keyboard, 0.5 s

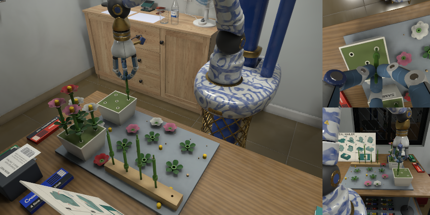R -138 442 799, -1 100 1, 25 1 -97, 4, tips 0 -10 146, 9 5 146, -9 5 146. Base. Camera 1426, 0 60 80, 100 1 0

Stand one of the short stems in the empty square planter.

> f13 x4 index 1 1 1 middle -1 1 1
